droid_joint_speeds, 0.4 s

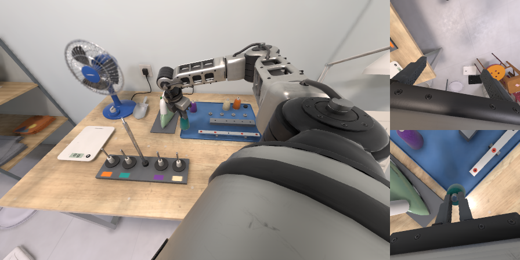R joints 88 65 -101 99 -107 89 126, 439 -405 131, 0 -31 -95, -100 0 0, 14. L joints -18 128 30 93 126 -94 21, 400 366 396, 0 0 -100, 0 100 0, 110. Torso joints 445. Base. Head -51 45. Camera 91 -63 520, 44 -55 -71, -78 -63 0

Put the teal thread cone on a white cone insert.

[0.18, -0.52, 0.07, -0.07, 0.17, 0.23, 0.10, 1.00, 0.00, -0.01, 0.00, 0.01, -0.01, 0.01, 0.01, 0.00, 0.005, 0.000, 0.000, 0.000, 0.00, 0.00]
